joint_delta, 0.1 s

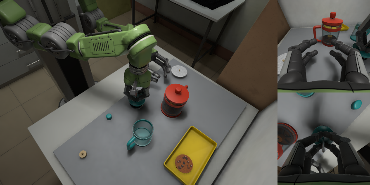R joints -22 25 59 30 62 -151 -131, 577 3 78, 0 -1 -100, -81 -58 1, 0, tips 18 -7 145, 18 6 146, -18 8 146, -18 -5 146. L joints 1 -42 54 95 34 -39 76, 581 151 86, 95 -21 -24, -21 -98 0, 36, tips 18 26 146, 18 -26 146, -18 -25 146, -18 26 146. Torso joints 690. Base. Camera 825 -265 600, -39 44 -81, 71 70 4

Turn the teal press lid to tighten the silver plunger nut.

R502503462548530470315501t500503499i500497498m500497499r500504499 Lt500499500i500501500m500500500r500500500 B500500500
